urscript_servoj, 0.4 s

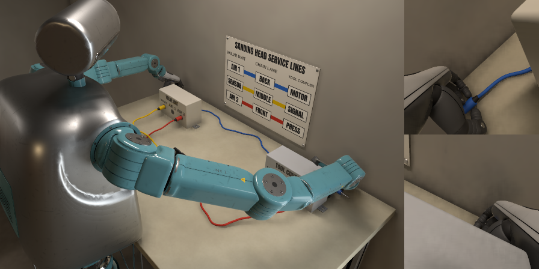R joints 71 40 -56 39 84 -45 -3, 689 -403 -3, 3 29 -96, 100 -9 1, 18, tips 16 23 106, 17 68 108, 6 44 73. L joints 73 40 -57 37 72 -46 -9, 681 466 -3, 0 0 -100, -100 -2 0, 14, tips 17 -26 107, 17 -68 108, 6 -43 74. Torso joints 256. Base. Camera -165 -763 774, 53 64 -56, 77 -64 0
servoj([1.2425, 0.6901, -0.9829, 0.6838, 1.4743, -0.7840, -0.0572]) # right
rq_move(208) # right
set_thumb([0.016, 0.023, 0.106]) # right
set_index([0.017, 0.068, 0.108]) # right
set_middle([0.006, 0.044, 0.073]) # right
servoj([1.2784, 0.7043, -0.9969, 0.6466, 1.2549, -0.8044, -0.1612]) # left
rq_move(217) # left
set_thumb([0.017, -0.026, 0.107]) # left
set_index([0.017, -0.068, 0.108]) # left
set_middle([0.006, -0.043, 0.074]) # left
set_torso([0.256])
set_base([0.000, 0.000, 0.0000])

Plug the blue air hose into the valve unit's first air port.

servoj([1.2389, 0.6913, -0.9836, 0.6875, 1.4745, -0.7836, -0.0558]) # right
rq_move(243) # right
set_thumb([0.018, 0.032, 0.103]) # right
set_index([0.019, 0.059, 0.104]) # right
set_middle([0.006, 0.043, 0.070]) # right
servoj([1.2787, 0.7048, -0.9970, 0.6480, 1.2545, -0.8050, -0.1601]) # left
set_middle([0.006, -0.043, 0.075]) # left
